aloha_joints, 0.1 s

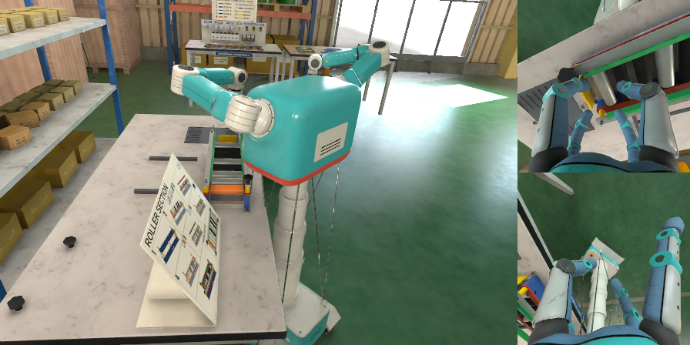R joints 53 117 -52 136 -72 75 43, 273 -422 1068, 1 1 -100, -99 12 -1, 32, tips 0 -23 123, 92 0 112, 0 23 123, -94 0 111. L joints 97 23 -80 93 -83 83 -110, 392 -21 1029, 1 -1 -100, -95 33 -1, 53, tips 0 33 123, 33 0 123, 0 -34 123, -33 0 123. Torso joints 497. Base. Camera -653 960 1586, 58 -65 -49, -72 -69 6
[1.686, 0.400, -1.390, 1.622, -1.456, 1.448, -1.927, 0.42, 0.000, 0.033, 0.123, 0.033, 0.000, 0.123, 0.000, -0.034, 0.123, -0.033, 0.000, 0.123, 0.922, 2.035, -0.914, 2.374, -1.255, 1.308, 0.753, 0.25, 0.000, -0.023, 0.123, 0.092, 0.000, 0.112, 0.000, 0.023, 0.123, -0.094, 0.000, 0.111, 0.497, 0.000, 0.000, 0.000]

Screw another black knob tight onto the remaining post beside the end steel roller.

[1.651, 0.571, -1.395, 1.807, -1.457, 1.440, -1.750, 0.43, 0.000, 0.033, 0.123, 0.034, 0.000, 0.123, 0.000, -0.034, 0.123, -0.034, 0.000, 0.123, 0.923, 2.035, -0.913, 2.375, -1.255, 1.308, 0.755, 0.26, 0.000, -0.022, 0.123, 0.096, 0.000, 0.108, 0.000, 0.023, 0.123, -0.097, 0.000, 0.108, 0.497, 0.000, 0.000, 0.000]
